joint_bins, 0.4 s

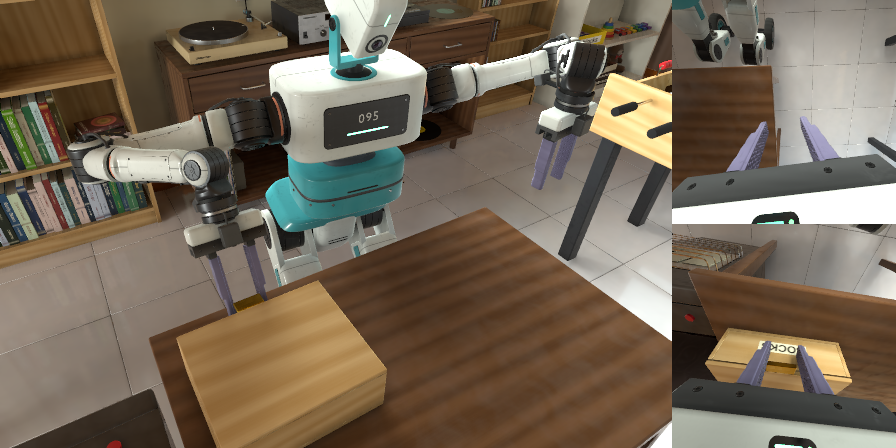R joints 129 98 -115 138 -101 78 -144, 396 -355 67, 50 5 -86, -10 99 0, 48. L joints 130 72 -105 115 -69 106 -123, 360 342 144, 0 0 -100, -22 98 0, 60. Torso joints 220. Base. Camera 996 -451 718, -72 32 -62, 40 92 0

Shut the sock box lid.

156 134 112 132 136 145 126 121 128 128 128 129 127 127 128 119 129 128 128 128
